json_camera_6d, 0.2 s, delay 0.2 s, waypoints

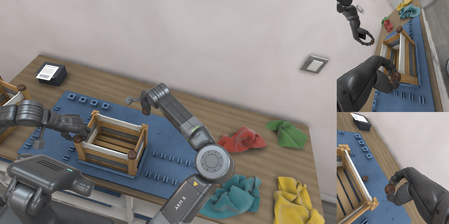R -96 -12 996, -11 63 77, -26 -77 59, 28, tips 14 24 124, 24 67 126, 7 68 125, -10 42 56, -22 41 51. L -361 101 911, -14 51 85, -96 14 -24, 28, tips 15 -24 124, 24 -68 125, 7 -68 125, -10 -43 56, -22 -41 50. Base. Camera 1003, 11 -63 -77
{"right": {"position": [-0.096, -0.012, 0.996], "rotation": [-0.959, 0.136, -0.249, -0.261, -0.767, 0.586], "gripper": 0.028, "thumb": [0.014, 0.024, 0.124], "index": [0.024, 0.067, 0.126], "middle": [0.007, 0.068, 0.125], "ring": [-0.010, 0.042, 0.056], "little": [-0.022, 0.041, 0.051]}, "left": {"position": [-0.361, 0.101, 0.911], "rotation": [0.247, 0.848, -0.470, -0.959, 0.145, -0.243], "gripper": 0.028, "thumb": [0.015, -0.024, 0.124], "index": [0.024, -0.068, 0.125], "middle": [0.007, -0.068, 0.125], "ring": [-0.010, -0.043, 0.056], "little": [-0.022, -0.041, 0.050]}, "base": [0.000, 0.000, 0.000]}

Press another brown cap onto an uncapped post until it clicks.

{"right": {"position": [-0.099, 0.027, 0.971], "rotation": [-0.958, 0.139, -0.252, -0.266, -0.764, 0.588], "gripper": 0.014, "thumb": [0.016, 0.035, 0.122], "index": [0.023, 0.061, 0.124], "middle": [0.006, 0.062, 0.123], "ring": [-0.010, 0.043, 0.056], "little": [-0.021, 0.041, 0.052]}, "left": {"position": [-0.361, 0.101, 0.912], "rotation": [0.247, 0.848, -0.469, -0.959, 0.145, -0.243], "gripper": 0.014, "thumb": [0.016, -0.036, 0.122], "index": [0.023, -0.061, 0.123], "middle": [0.007, -0.062, 0.123], "ring": [-0.010, -0.044, 0.055], "little": [-0.021, -0.042, 0.051]}, "base": [0.000, 0.000, 0.000]}
